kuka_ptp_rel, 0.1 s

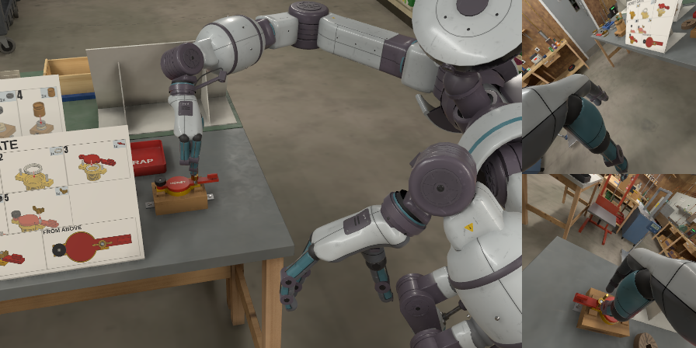R joints 129 46 -91 93 122 -65 -52, 757 -112 109, 1 4 -100, -4 100 4, 8, tips 21 38 153, 23 79 155, 9 54 93. L joints 24 72 56 131 85 -102 26, 479 496 265, 0 0 -100, -100 0 0, 119, tips 21 14 152, 30 -130 154, 6 -130 154. Torso joints 286. Base. Camera 606 1170 925, -1 -83 -55, -100 1 0

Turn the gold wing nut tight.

R: PTP_REL {A1 -0.48, A2 -3.04, A3 0.38, A4 -4.06, A5 1.69, A6 -7.52, A7 -10.13}
R: GRIP(7.9)
L: PTP_REL {A1 0.11, A2 0.13, A3 0.11, A4 -0.10, A5 0.16, A6 -0.06, A7 0.02}
SET_torso({t1 -1.7})
